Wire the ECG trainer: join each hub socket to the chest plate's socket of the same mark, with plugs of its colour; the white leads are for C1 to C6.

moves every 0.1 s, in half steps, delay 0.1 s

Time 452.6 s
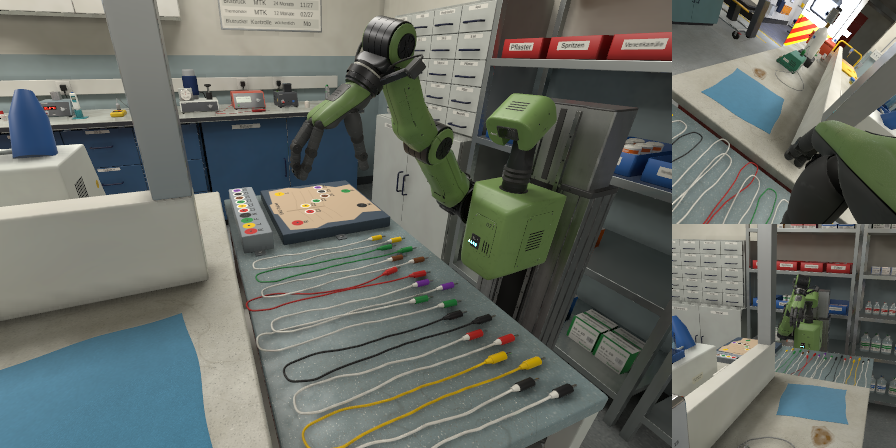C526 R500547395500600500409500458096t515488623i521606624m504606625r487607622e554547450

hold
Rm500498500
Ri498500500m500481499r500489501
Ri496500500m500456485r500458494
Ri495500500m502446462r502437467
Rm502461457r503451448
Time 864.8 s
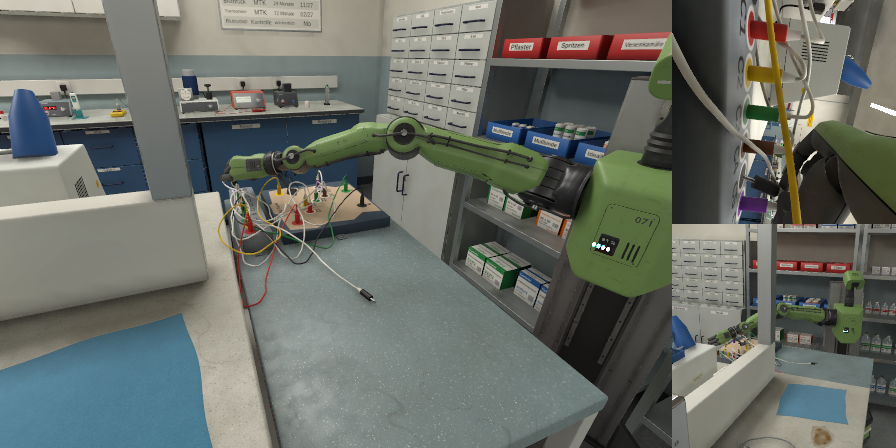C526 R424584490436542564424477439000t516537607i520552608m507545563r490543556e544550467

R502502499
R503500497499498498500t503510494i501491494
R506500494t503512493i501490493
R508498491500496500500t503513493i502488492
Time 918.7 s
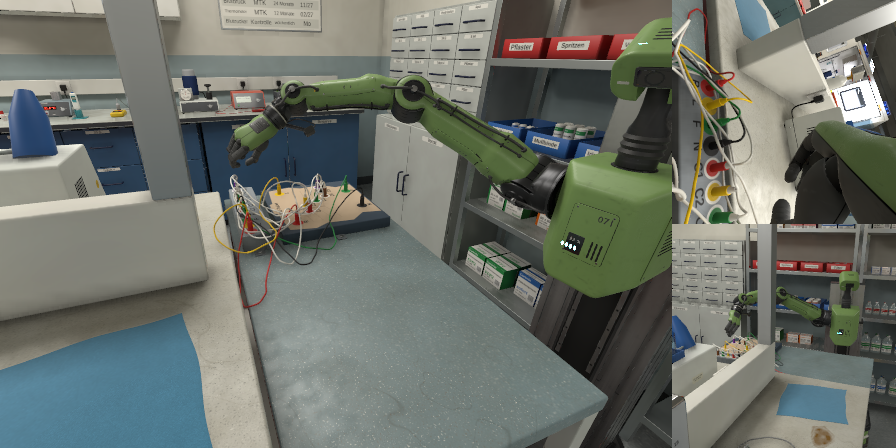C526 R439567465448583522450492414011t517528607i517565608m506544574r490541566e546527472

R543484534489486493500t499490500i499510499
R560478550483484487500t498488501i499512500
R569476557481484479500i499509500
R576476559479486475500t499496500
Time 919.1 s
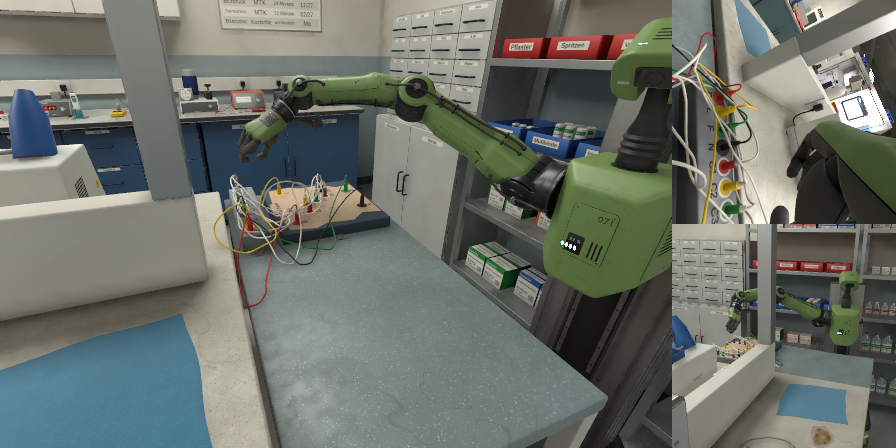C526 R447565471451586513456488411023t516520607i517574608m506544574r490541566e550527480

R579476561479490473500
R582474566477492476500
R587472568478492478500
R589472568477492480500
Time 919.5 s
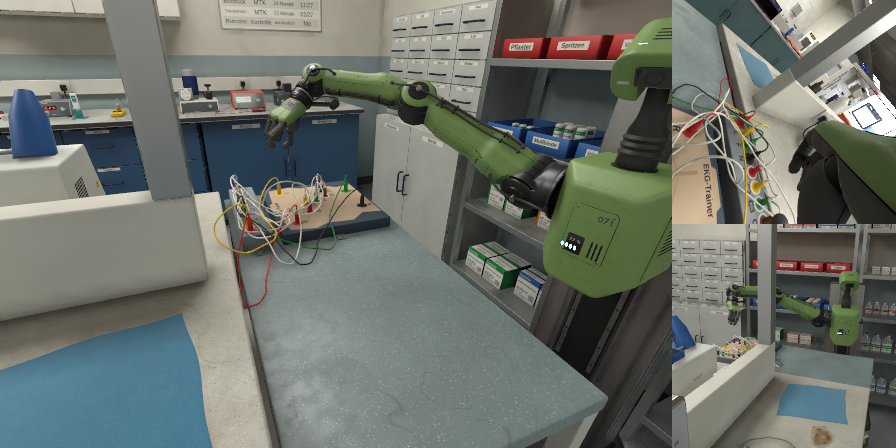C526 R464560483466594495461481410029t516516607i516578608m506544574r490541566e554531488

R589472566478494484500
R587472566479494488500
R586472564480494492500
R578476559481496494500
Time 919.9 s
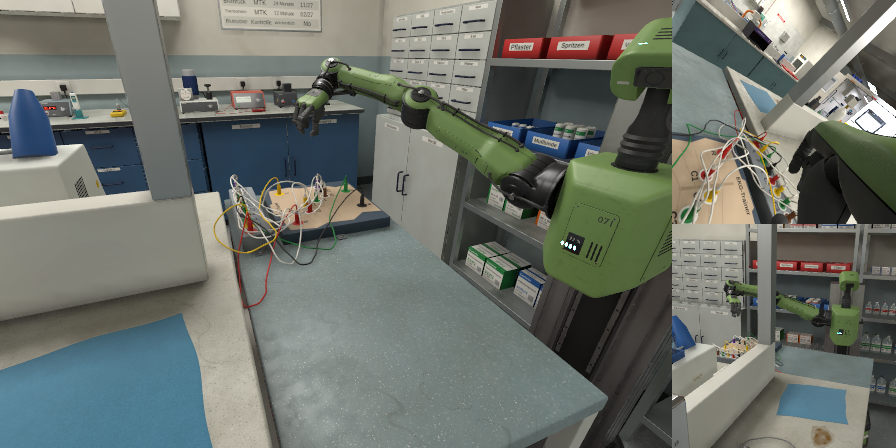C526 R482554497476595478463470412029t516516607i516578608m506544574r490541566e557535495

R564480548484498497500
R538490526
R515496508497500497500
R501500497499500498500
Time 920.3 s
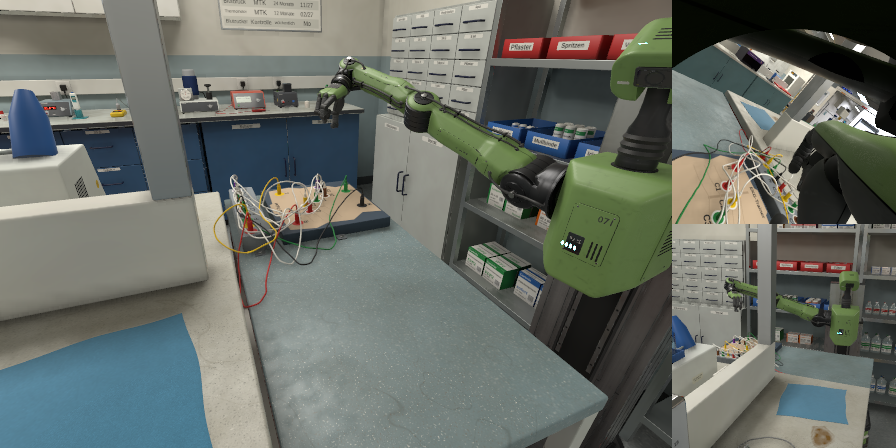C526 R495550507478592467464461415029t516516607i516578608m506544574r490541566e560538499

hold
hold
hold
hold
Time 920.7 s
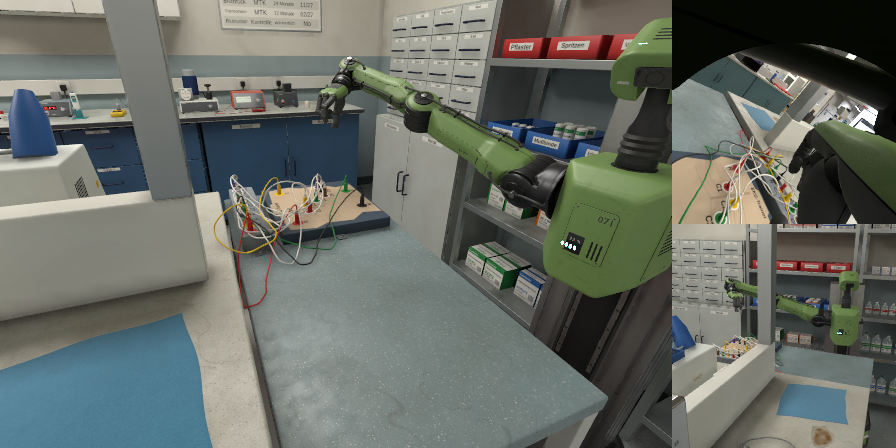C526 R495550506479592467464461415029t516516607i516578608m506544574r490541566e560538499

hold
hold
hold
hold
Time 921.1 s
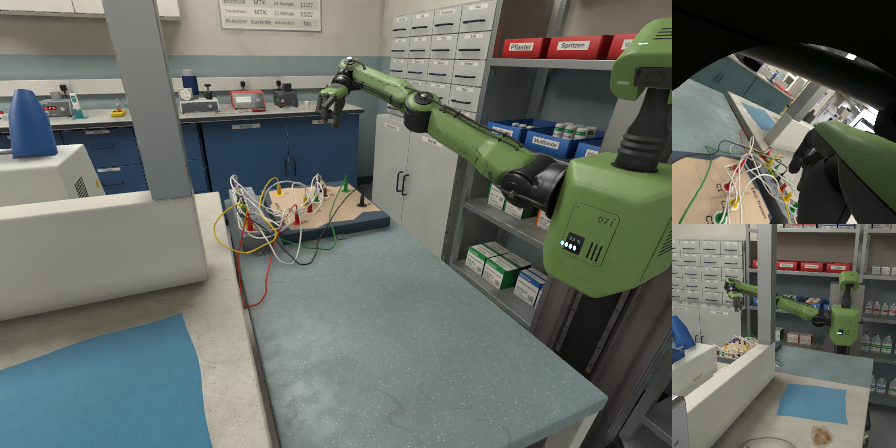C526 R495550506479592467464461415029t516516607i516578608m506544574r490541566e560538499

hold
hold
hold
hold
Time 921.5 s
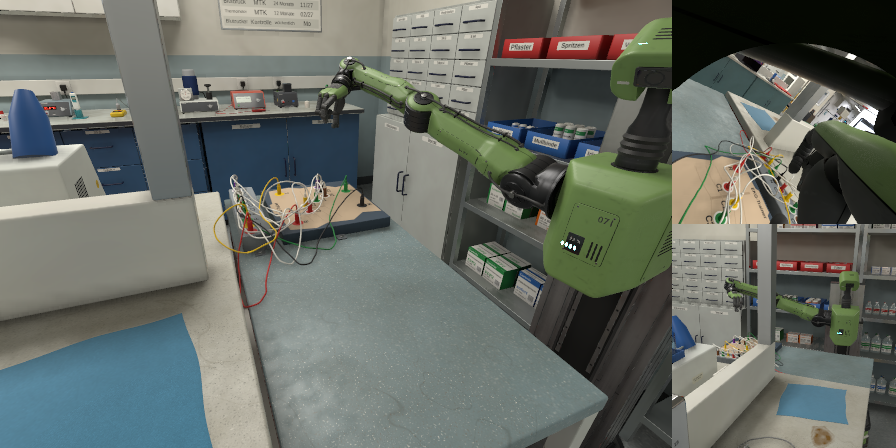C526 R495550506479592467464461415029t516516607i516578608m506544574r490541566e560538499

done
